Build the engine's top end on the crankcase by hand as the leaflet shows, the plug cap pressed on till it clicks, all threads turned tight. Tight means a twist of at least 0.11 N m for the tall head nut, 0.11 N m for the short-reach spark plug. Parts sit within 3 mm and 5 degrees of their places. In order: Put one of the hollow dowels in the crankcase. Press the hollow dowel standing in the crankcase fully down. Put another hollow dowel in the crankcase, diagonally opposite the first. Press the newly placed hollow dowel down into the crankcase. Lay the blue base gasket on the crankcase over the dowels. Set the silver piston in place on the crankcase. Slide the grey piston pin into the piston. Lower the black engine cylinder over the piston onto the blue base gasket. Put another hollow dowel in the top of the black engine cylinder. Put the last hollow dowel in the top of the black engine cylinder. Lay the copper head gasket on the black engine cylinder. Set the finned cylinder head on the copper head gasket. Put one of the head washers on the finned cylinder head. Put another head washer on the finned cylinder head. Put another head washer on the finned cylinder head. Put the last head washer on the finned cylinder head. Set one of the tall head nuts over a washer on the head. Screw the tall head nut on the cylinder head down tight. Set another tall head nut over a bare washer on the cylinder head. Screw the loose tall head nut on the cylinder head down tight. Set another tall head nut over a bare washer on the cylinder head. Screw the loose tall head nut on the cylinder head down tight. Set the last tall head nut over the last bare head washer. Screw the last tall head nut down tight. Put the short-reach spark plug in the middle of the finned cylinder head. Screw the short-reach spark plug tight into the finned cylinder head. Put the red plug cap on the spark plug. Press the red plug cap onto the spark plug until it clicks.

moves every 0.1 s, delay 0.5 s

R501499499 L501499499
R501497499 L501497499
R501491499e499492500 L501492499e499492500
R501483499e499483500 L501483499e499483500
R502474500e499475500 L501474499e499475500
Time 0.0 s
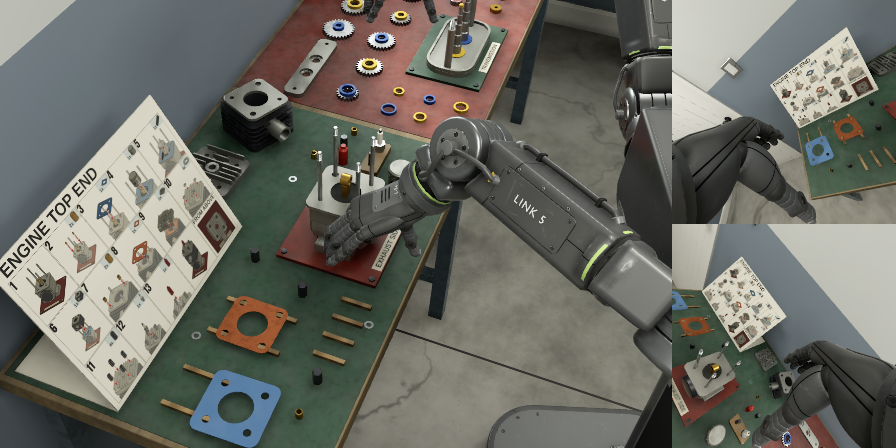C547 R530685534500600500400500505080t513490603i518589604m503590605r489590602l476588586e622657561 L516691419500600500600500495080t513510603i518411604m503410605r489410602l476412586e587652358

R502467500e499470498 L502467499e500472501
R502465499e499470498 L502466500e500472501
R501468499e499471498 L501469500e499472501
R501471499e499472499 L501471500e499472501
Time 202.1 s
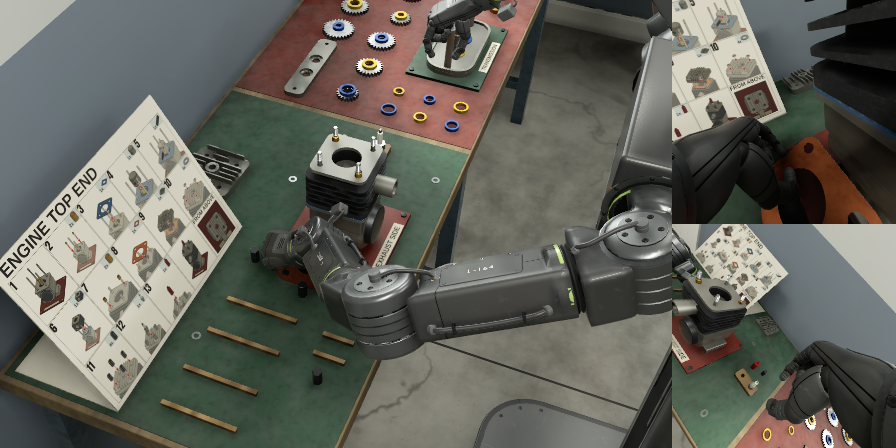C547 R551718557500600499401500512016t513519604i513560605m505536562r492534555l482533550e647675578 L485781494515591538593500463009t515477591i515447592m505463556r492466550l482466545e521706405

L501496497504500498500
L500496497504500498500
L500496497504500498500
L500497498505500498500
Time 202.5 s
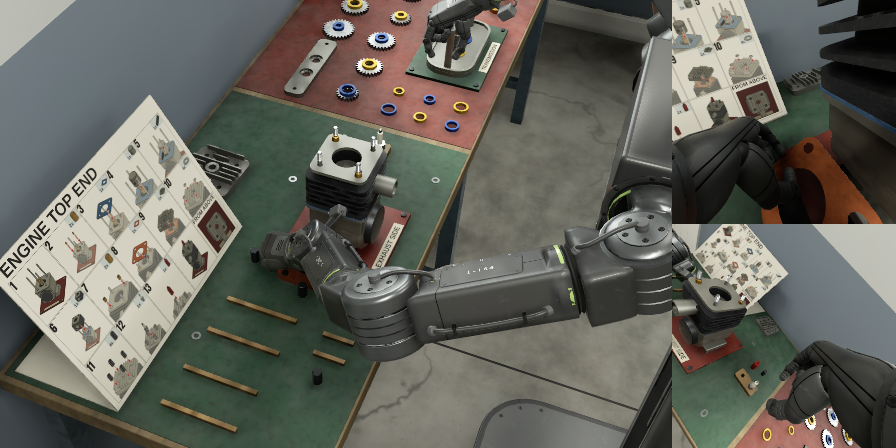C547 R551718557500600499401500512016t513519604i513560605m505536562r492534555l482533550e647675578 L484781494516590541593500463009t515477591i515447592m505463556r492466550l482466546e521706404

L501497498505500498500
L501495498505500498500
L500493497504500498500
L500489497
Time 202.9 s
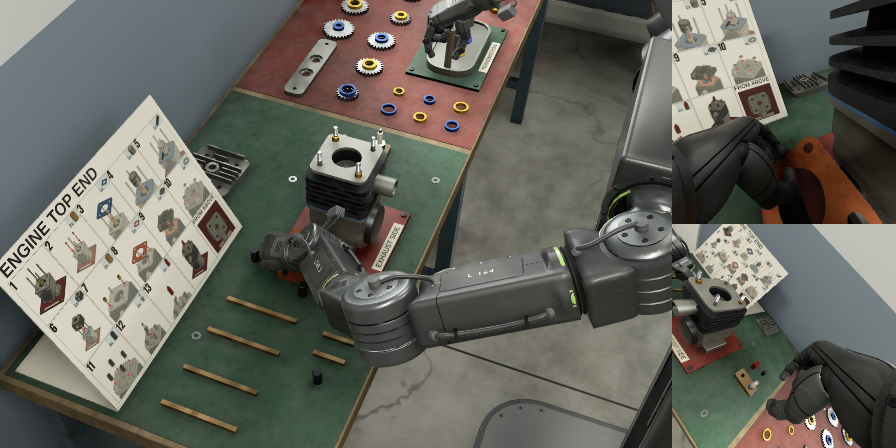C547 R551718557500600499401500512016t513519604i513560605m505536562r492534555l482533550e647675578 L484780493518588544593500463009t515477591i515447592m505463556r492466550l482466546e521706403

L500485498502500499500
L501482498
L500480497499500501500
L500480496498500501500
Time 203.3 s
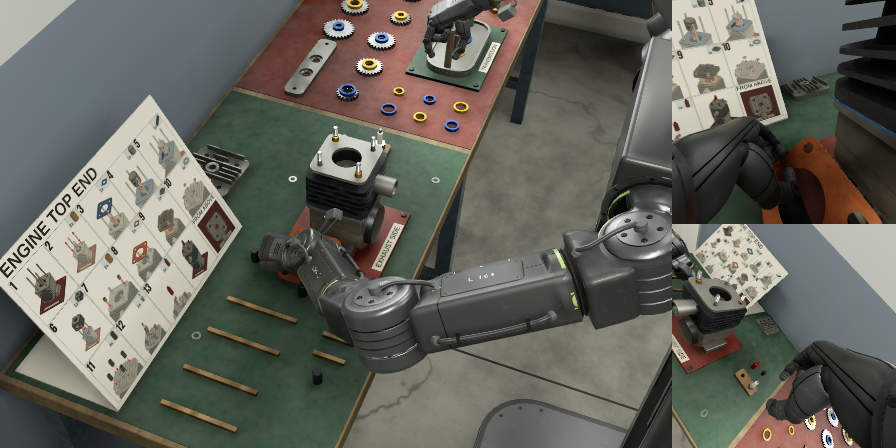C547 R551718557500600499401500512016t513519604i513560605m505536562r492534555l482533550e647675578 L484779493520585549593500463009t515477591i515447592m505463556r492466550l482466546e521707401

L499483494495500502500
L499486493494501502500
L499488493493500503500
L498489493493500503500e496482502
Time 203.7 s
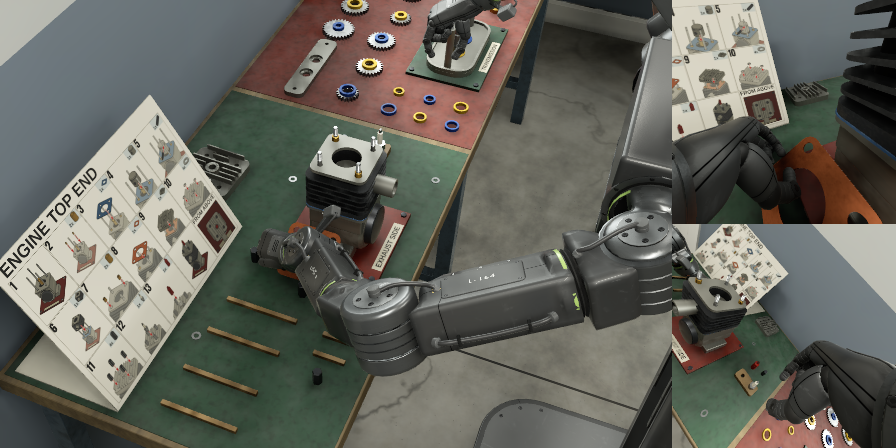C547 R551718557500600499401500512016t513519604i513560605m505536562r492534555l482533550e647675578 L484775493521583551593500463009t515477591i515447592m505463556r492466550l482466546e520705399

L498490493494500503500
L499492494495500502500
hold
L500497497
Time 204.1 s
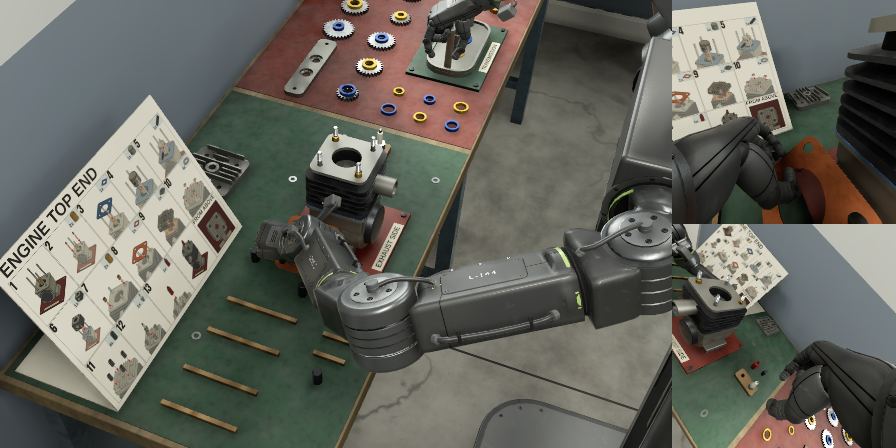C547 R551718557500600499401500512016t513519604i513560605m505536562r492534555l482533550e647675578 L483769492519586548593500463009t515477591i515447592m505463556r492466550l482466546e519700397

hold
hold
hold
hold
